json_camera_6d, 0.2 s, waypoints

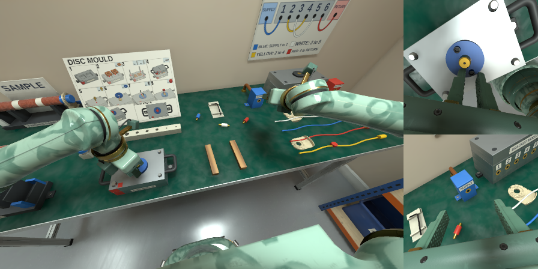R 289 -142 522, 15 -27 95, 98 16 -11, 77. L -214 117 425, 0 63 78, 86 39 -32, 19. Base. Head -12 51. Camera 488, 0 -63 -78
{"right": {"position": [0.289, -0.142, 0.522], "rotation": [0.122, -0.948, -0.294, 0.981, 0.160, -0.111], "gripper": 0.077}, "left": {"position": [-0.214, 0.117, 0.425], "rotation": [0.510, -0.668, 0.542, 0.860, 0.393, -0.324], "gripper": 0.019}, "base": [0.000, 0.000, 0.000], "head": [-0.208, 0.889]}

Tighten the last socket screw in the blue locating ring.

{"right": {"position": [0.289, -0.142, 0.522], "rotation": [0.121, -0.948, -0.294, 0.981, 0.160, -0.111], "gripper": 0.077}, "left": {"position": [-0.212, 0.117, 0.424], "rotation": [0.096, -0.774, 0.626, 0.995, 0.072, -0.063], "gripper": 0.017}, "base": [0.000, 0.000, 0.000], "head": [-0.207, 0.889]}
